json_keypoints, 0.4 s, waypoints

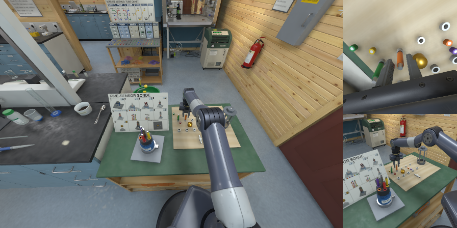R 574 423 75, 0 -1 -100, 34 -94 0, 30. Base. Head 33 49. Camera 7 198 774, 56 36 -75, 54 -84 0
{"arm": {"points": [574.3, 423.8, 195.2, 565.4, 446.4, 75.1, 582.2, 399.6, 75.3]}, "base": [0.0, 0.0, 0.000], "head": [0.572, 0.847]}

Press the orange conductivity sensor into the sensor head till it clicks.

{"arm": {"points": [574.3, 423.4, 195.6, 570.4, 432.0, 75.5, 577.1, 413.2, 75.6]}, "base": [0.1, -0.3, -0.001], "head": [0.570, 0.847]}
